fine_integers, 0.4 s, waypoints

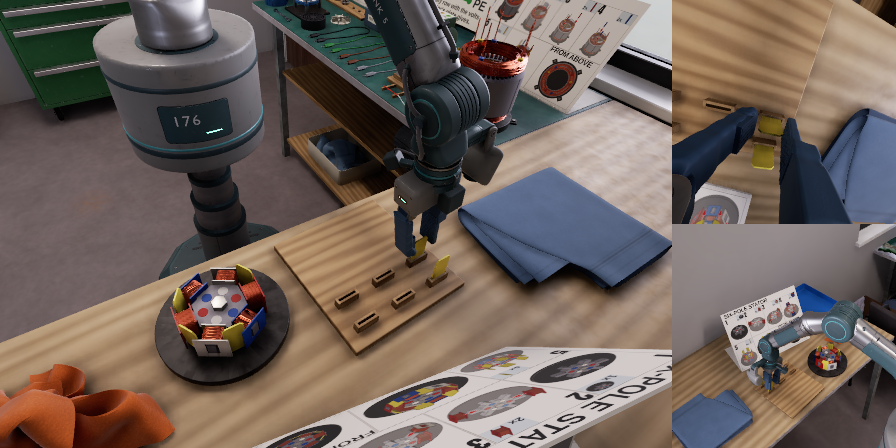R 616 321 870, -4 12 -99, -25 96 13, 34. Camera 994 7 1358, -65 26 -71, 34 94 3
61569,32108,86968,3950,-30874,-1967,3375

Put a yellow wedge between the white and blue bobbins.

61596,32018,86957,3949,-30879,-1967,2375
